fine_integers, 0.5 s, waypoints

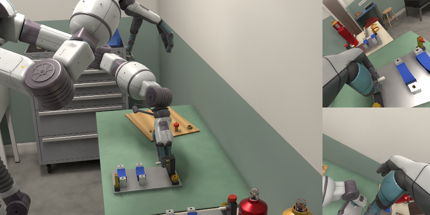R 700 -123 523, 0 0 -100, 100 0 0, 119, tips 21 -14 152, 30 130 154, 6 130 155. L 744 -174 80, 2 1 -100, -22 97 1, 4, tips 22 -40 153, 24 -73 155, 9 -56 79. Camera 699 -1644 892, 3 93 -37, 100 -3 -2
70033,-12250,52277,-22204,-22179,13,11900,2128,-1356,15192,2994,12957,15361,573,13025,15452,74441,-17381,7985,-3522,30997,195,376,2197,-4045,15319,2393,-7287,15520,853,-5635,7855

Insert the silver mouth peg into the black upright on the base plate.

70026,-12155,52318,-22218,-22202,-3,11900,2125,-1353,15192,2996,12954,15362,572,13023,15453,75733,-17028,7942,-3528,30982,211,0,2429,-5545,14907,2607,-5735,15003,849,-5488,7942
